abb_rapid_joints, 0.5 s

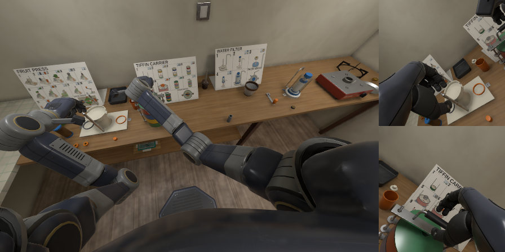R joints -36 53 -2 54 -33 -63 40, 662 110 265, 32 -1 -95, 95 2 32, 33, tips 15 23 124, 24 70 126, 6 71 125, -10 41 63, -22 40 57. L joints 4 29 29 117 13 -92 -33, 501 352 331, 33 10 -94, -94 1 -33, 27, tips 15 -25 124, 21 -68 125, 4 -68 126, -12 -68 122, -27 -71 109. Torso joints 677. Base. Camera 102 -13 745, 52 -11 -84, -21 -98 0
T_ROB_R: MoveAbsJ [-36.0,52.7,-2.1,54.4,-33.1,-62.6,40.1], vmax, fine, tool0;
T_ROB_R: g_MoveTo 32.5;
T_ROB_R: Set_thumb [15.4,23.0,124.3];
T_ROB_R: Set_index [24.1,70.5,125.6];
T_ROB_R: Set_middle [6.5,70.6,125.5];
T_ROB_R: Set_ring [-9.8,41.3,63.1];
T_ROB_R: Set_little [-21.9,40.1,57.1];
T_ROB_L: MoveAbsJ [4.5,29.0,29.4,117.0,12.6,-92.1,-32.7], vmax, fine, tool0;
T_ROB_L: g_MoveTo 27.4;
T_ROB_L: Set_thumb [15.4,-25.4,124.3];
T_ROB_L: Set_index [21.1,-67.9,125.2];
T_ROB_L: Set_middle [4.4,-67.6,125.6];
T_ROB_L: Set_ring [-12.0,-68.0,121.6];
T_ROB_L: Set_little [-27.2,-70.5,109.4];
Set_torso [677.5];
Set_base [0.0,0.0,0.0];

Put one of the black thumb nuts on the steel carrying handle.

T_ROB_R: MoveAbsJ [-33.5,49.4,-1.1,68.7,-29.6,-70.3,30.6], vmax, fine, tool0;
T_ROB_R: g_MoveTo 44.2;
T_ROB_R: Set_thumb [15.4,17.0,124.3];
T_ROB_R: Set_index [24.1,76.5,125.6];
T_ROB_R: Set_middle [6.5,76.6,125.5];
T_ROB_R: Set_ring [-9.8,40.1,65.9];
T_ROB_R: Set_little [-20.8,39.7,58.8];
T_ROB_L: MoveAbsJ [4.4,29.0,29.3,117.1,12.6,-92.1,-32.6], vmax, fine, tool0;
T_ROB_L: g_MoveTo 27.3;
T_ROB_L: Set_index [20.9,-68.6,125.8];
T_ROB_L: Set_middle [4.4,-67.5,125.6];
Set_base [0.0,-0.1,0.0];
